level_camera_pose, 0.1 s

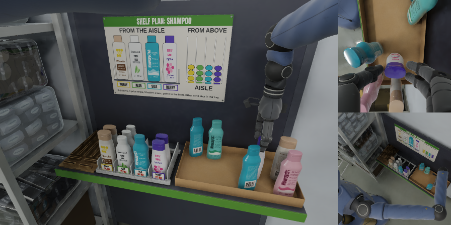R 334 432 622, -1 100 -1, 34 1 94, 53, tips 0 -38 177, 15 37 178, -15 37 178. Base. Camera 605, -1 45 90, 100 2 0
R583608406499600499534501594053t500500500i500500500m500500500 B500500500

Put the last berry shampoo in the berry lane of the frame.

R583608406499600499534501594047t500505500i500496500m500496500
